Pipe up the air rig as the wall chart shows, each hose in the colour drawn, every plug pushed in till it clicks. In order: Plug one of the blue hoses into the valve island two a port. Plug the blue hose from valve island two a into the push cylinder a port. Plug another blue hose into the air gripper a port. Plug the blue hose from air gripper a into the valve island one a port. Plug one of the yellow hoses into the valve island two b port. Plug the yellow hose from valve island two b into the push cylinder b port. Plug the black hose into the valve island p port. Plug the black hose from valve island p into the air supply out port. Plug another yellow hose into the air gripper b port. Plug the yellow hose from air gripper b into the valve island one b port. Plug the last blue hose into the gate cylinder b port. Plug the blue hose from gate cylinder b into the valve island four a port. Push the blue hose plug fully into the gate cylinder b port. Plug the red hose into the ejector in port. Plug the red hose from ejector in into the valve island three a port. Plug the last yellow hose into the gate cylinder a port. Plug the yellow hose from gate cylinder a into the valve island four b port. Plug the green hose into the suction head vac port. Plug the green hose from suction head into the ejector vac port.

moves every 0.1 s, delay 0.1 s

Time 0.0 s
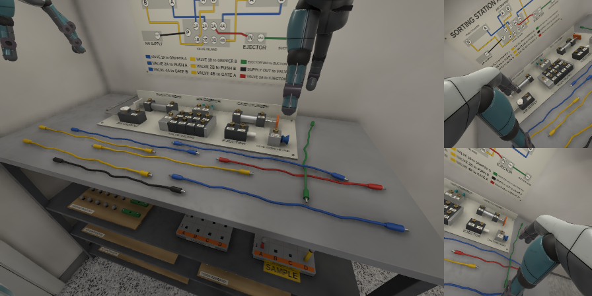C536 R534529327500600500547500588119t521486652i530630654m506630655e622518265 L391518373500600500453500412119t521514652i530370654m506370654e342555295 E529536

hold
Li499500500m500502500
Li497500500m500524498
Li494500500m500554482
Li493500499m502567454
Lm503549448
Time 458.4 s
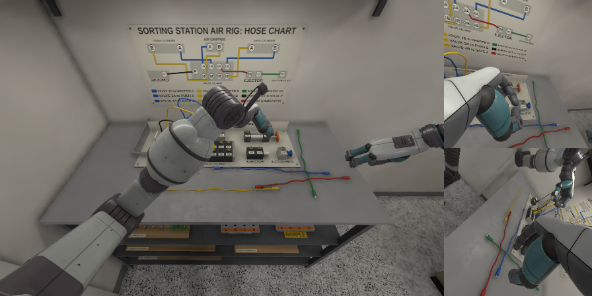C545 R624622349504593538400501508045t521525653i533590655m509591654e674541226 L543602367575566491504482402000t524450633i527426636m508445592e423633300 E500545

R478519524499500500500 L497486493498505480500i500504500
R475521529 L497492498498505481500i500504500
R473522531 L495504512498504485500i500504500
R473522530 L492515527499502489500t501494497i501506496m500500499
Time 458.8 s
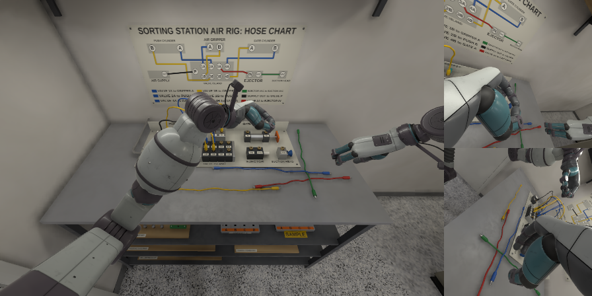C545 R617628358504593537400501508045t521525653i533590655m509591654e673557235 L542593363589543483491480402000t524450633i527430636m508445592e422640291 E500545

R474520527 L490523536t503485491i503514490m501500496
R477518524 L491528536t503482490i503516489
R482514520 L493526531t502488493i502511493m500500496
R486511515 L495520524t501494496i499506496m500500496
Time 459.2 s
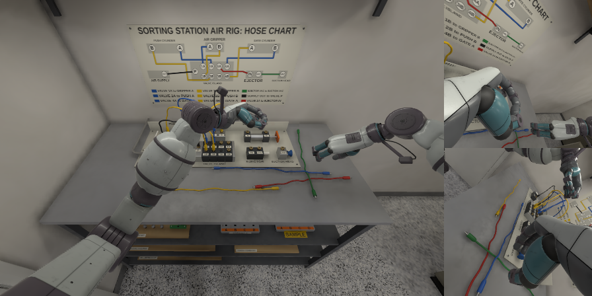C545 R606636369504593537400501508045t521525653i533590655m509591654e668575246 L539600375592534481487481403000t524446631i530433634m509445589e421642288 E500545

R492506508 L497511513500500500500t501498499i499502499m500500496
Lt500503501i499497501m500500496
R500501499500500500500 Lt500503501i500497501m500500496
Lm500500496
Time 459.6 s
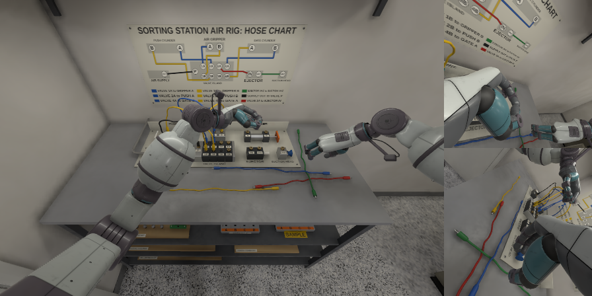C545 R602639373504593537400502508045t521525653i533590655m509591654e665580251 L537606382592534480486480403000t524448632i528432634m509445584e420641289 E500545

Lt500498498i500502498m500500499
Lt502489493i502512493m500500502
R502499498t500504500i500496500m500496500 L501503497500499503500t502491495i502510495m500500503
R505496494t500507500i500494500m500493500 L502507491500498508500t501503499i500499499m500501506
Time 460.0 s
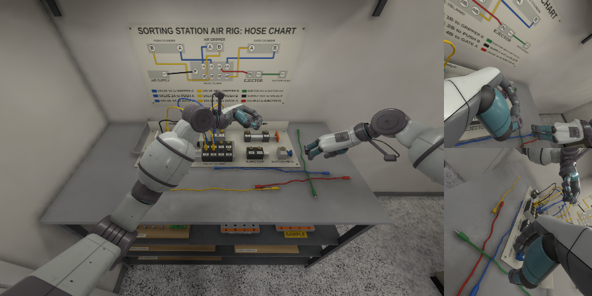C545 R602639373504593537400501508045t521525653i533590655m509591654e665580251 L537606382592534481487481403000t524448630i529432633m509445582e420641289 E500545

R509494491t500510500m500490500 L503511485501496513500t500515502i498488502m500500507
R510493489t500504500i500494500m500495500 L504515481501496516500t499519503i497483503m500500507
R511492488t500503500i500495500m500496500 L505517479501495518500t499515503i497487503m500500505
R512491487t500498500i500499500m500499500 L505517478501495520500i498494501
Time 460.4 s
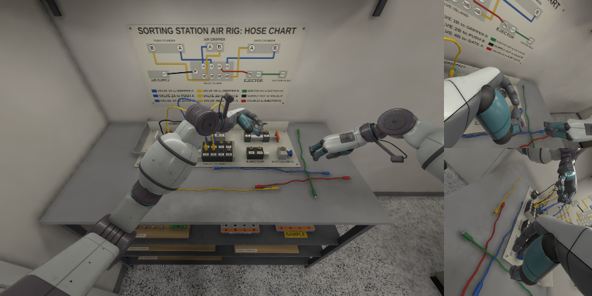C545 R605637370504593537400502508029t521534653i533584655m509582655e667576248 L538611377586548485495480402004t524459632i528423635m509446590e419641289 E500545

R513491486t501506499i500497499m500496499 L505518480501495520500i499499500
R513490486t500500501i500499500m500499500 L505519482502495520500t500499500
R514489485t500499500i500499500 L506520486501495520500t500499500i499501500e509490516
R515489485t500506499i500496499m500497499 L507520490501495521500i500501500
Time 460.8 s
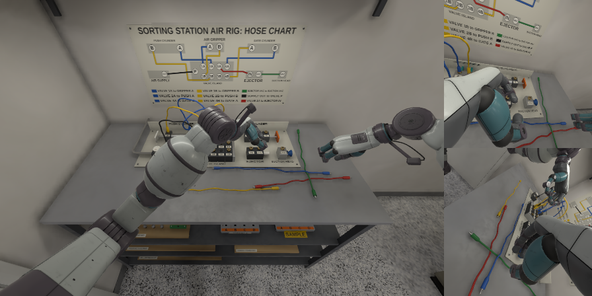C545 R610633365504593537400502508023t522536653i533580654m509579654e670569242 L539619369571570493508482402014t524466633i526417636m509446592e421639292 E500545

R515488485t500501500i501500500m500501500 L506521495501495521500
R514490485i500501500m500501500 L506523499501496521500i500501500
R513490486t500498501 L507524504501496520500t501499500
R512491487i500501500 L507524509501495520500
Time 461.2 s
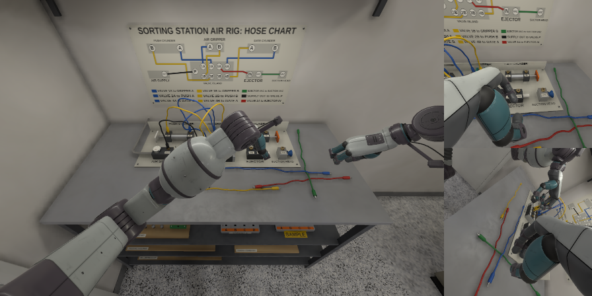C545 R616628358505593537400502508022t521537653i534579654m509580654e673558235 L541628367550587498519487403012t524465633i526418636m509446593e427634299 E500545

R511492488 L507525513501494520500
R511492489 L507525515501495520500e526483521
R510493490 L507525514501495519500e526483519
R508494491 L506522514501496518500
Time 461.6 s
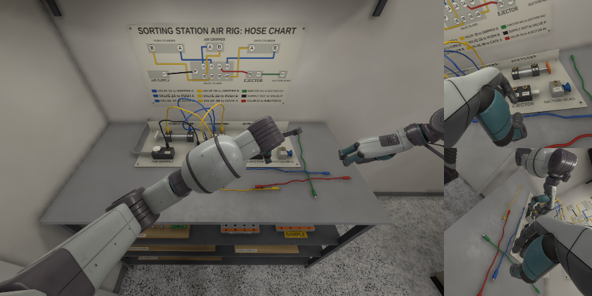C545 R621624353505593537400502508024t521536653i534580654m509580654e674549230 L542639372524597502529495404011t524464633i526419636m509446593e437629307 E500545

R507495492 L505519512501496515500
R506495493 L504515509501497512500
R505496495 L503511506501498508500
L501505503501499504500
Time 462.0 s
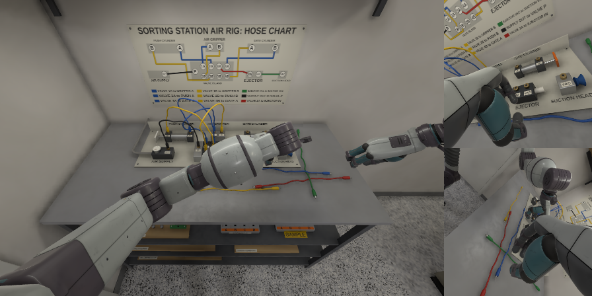C545 R624622350504593537400502508024t521536653i534580654m509580654e674542227 L543647377502600504535503406011t524464633i526419636m509446593e446624312 E500545

hold
R500500500
hold
L505501499500502500500
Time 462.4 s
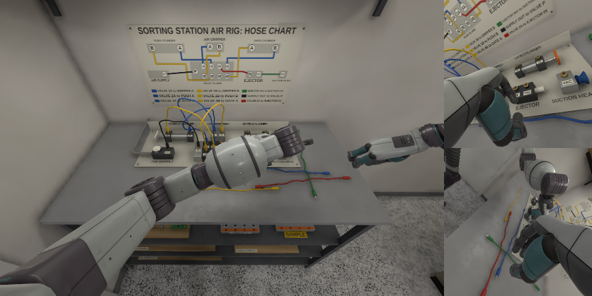C545 R625622349504593537400501508024t521536653i534580654m509580654e674541226 L543649377498600504535505407011t524464633i526419636m509446593e448623312 E500545

L515505498500506500500
L525509496500510500500
L530512495501512500500e511498501
L533513494501513500500e511498501
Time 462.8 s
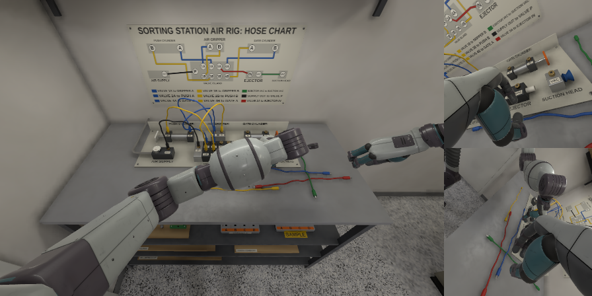C545 R625622349504593537400502508024t521536653i534580654m509580654e674541226 L550651376498600505526505404011t524464633i526419636m509446593e450623312 E500545

L534513495500514499500e513498500
L535513494500514499500e514499499
L535513494500514499500e514499500
L533515494500514499500e513500499
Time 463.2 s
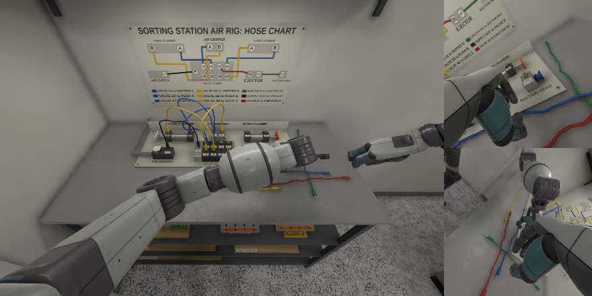C545 R625622350504593537400502508024t521536653i534580654m509580654e674541226 L564657375499600505507505400011t524464633i526419636m509446593e456622313 E500545

L527518495500512499500e508498501
L520519497501509499500e503492506
L512522498e499489508
L505521499e497490508
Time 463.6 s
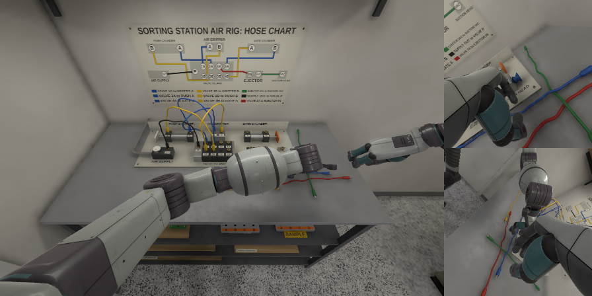C545 R625622349504593537400502508024t521536653i534580654m509580654e674541226 L575664373499600506492506401011t524464633i526419636m509446593e461620314 E500545

L501517499e497493506
L500511500e497496504
L500505500
hold
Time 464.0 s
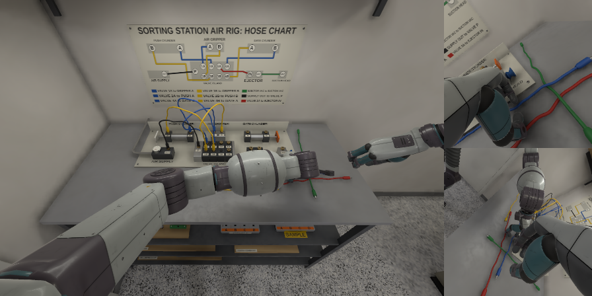C545 R625622349504593537400502508024t521536653i534580654m509580654e674541226 L576670373500600506492506401011t524464633i526419636m509446593e460617316 E500545

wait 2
L500500499
L500501496
L500502496
hold
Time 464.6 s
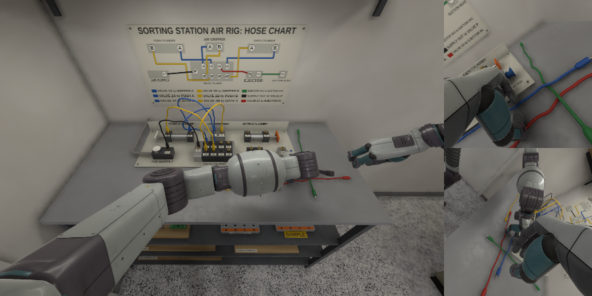C545 R625622349504593537400501508024t521536653i534580654m509580654e674541226 L576670372500600506492506401011t524464633i526419636m509446593e460617316 E500545

L500502499
L500503500
L500504500
L500500500t499501501i500501500
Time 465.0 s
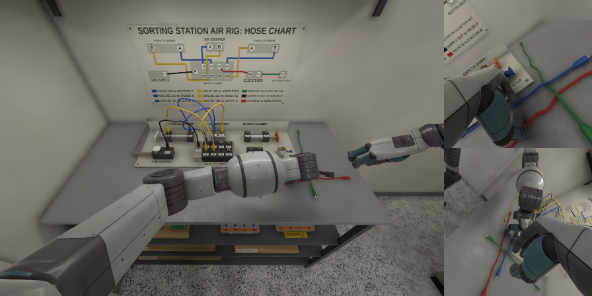C545 R625622349504593537400501508024t521536653i534580654m509580654e674541226 L576671372500600506492506401011t524464633i526419636m509446593e460618316 E500545

hold
hold
hold
hold
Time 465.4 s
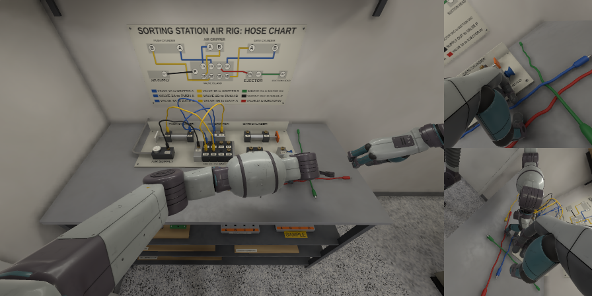C545 R625622349504593537400501508024t521536653i534580654m509580654e674541226 L576670371500600506492506400011t524464634i526420636m509446593e460618316 E500545

hold
L491500499
L482499498t500501500
L475499499
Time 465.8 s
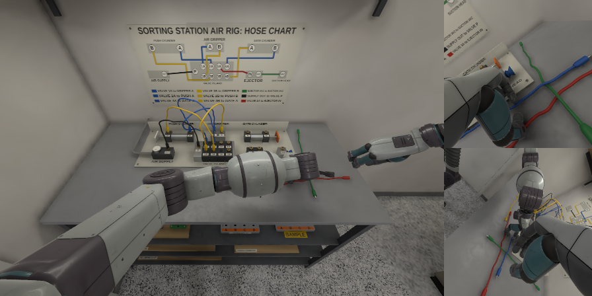C545 R625622349504593537400501508024t521536653i534580654m509580654e674541226 L575670371500600506492506400011t524464634i526420636m509446593e459618316 E500545

L473499499499499499500
L472500499e473501500
L472500499500499500500t500499500e473499500
L472500500500499501500e474500499
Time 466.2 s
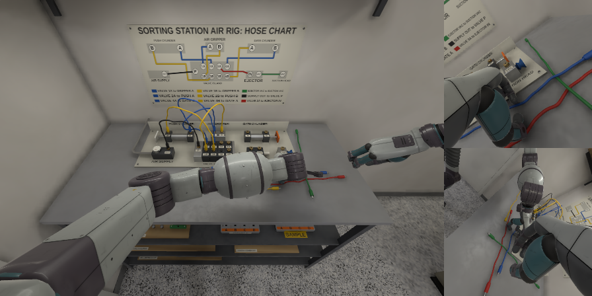C545 R625622349504593537400501508024t521536653i534580654m509580654e674541226 L564670370501600505493505400012t524465634i526420636m509446593e448620315 E500545

L472501499499498501500e475501498
L472501499499498500500e475501497
L471500499500498500500i500499500e474501496
L471501499e474501496
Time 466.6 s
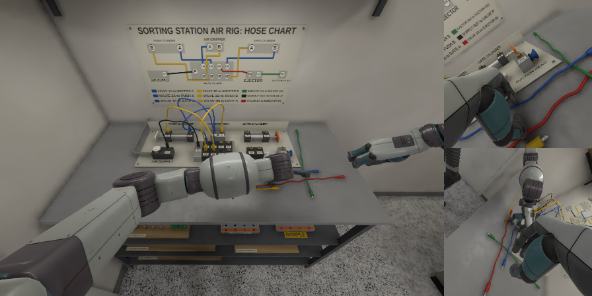C545 R625622349504593537400501508024t521536653i534580654m509580654e674541226 L552670370501600505495505400011t524464634i526420635m509446593e437620315 E500545

L472501498500498500500e475500496
L472501499
L472501499499498501500
L473501498499498501500
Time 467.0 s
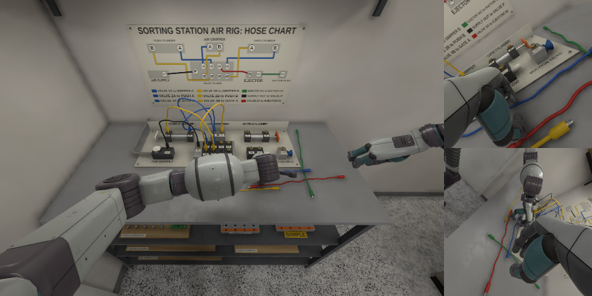C545 R625622349504593537400501508024t521536653i534580654m509580654e674541226 L541670370501600506497506400011t524464634i526419635m509446593e426620313 E500545

L475501498
L478501499500499500500
L483501499500498500500e485497497
L491501499e492497500
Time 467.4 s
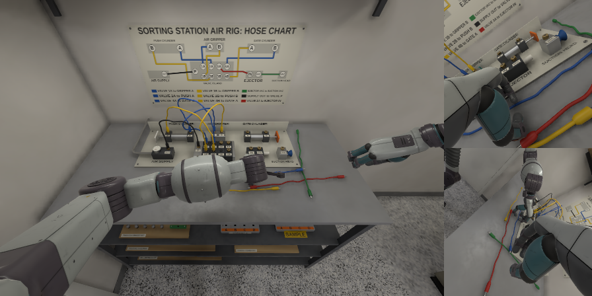C545 R625622349504593537400501508024t521536653i534580654m509580654e674541226 L530670369500600506499506400011t524464634i526420635m509446593e417620310 E500545

L497500500e497498501
hold
Li499500501
hold
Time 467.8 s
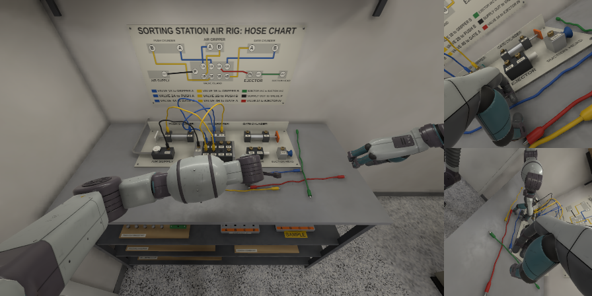C545 R625622349504593537400501508024t521536653i534580654m509580654e674541226 L528670368500600506501506400011t524464634i526419635m509446593e415619310 E500545

L500499500
L498488500i499499501
L494477501
L480474503
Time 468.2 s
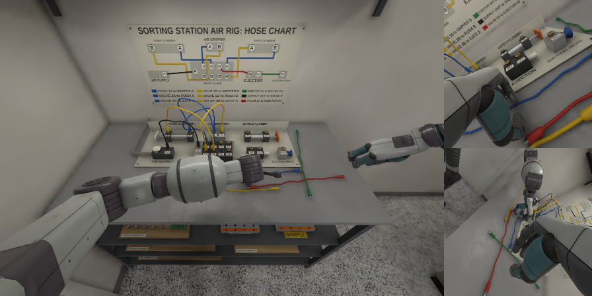C545 R625622349504593537400501508024t521536653i534580654m509580654e674541226 L528669368500600505501505400011t524464634i526419636m509446593e415619310 E500545

L466481502i500500499e469486497
L455488503e460486492
L453491504e459487489
L457495504e462489487
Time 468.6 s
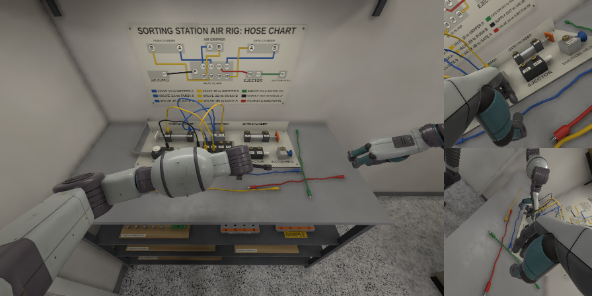C545 R625622349504593537400501508024t521536653i534580654m509580654e674541226 L516660369500600506501506400011t524464634i526419635m509446593e404614309 E500545

L463495503
L470495503
L476498502499500501500
L486499501
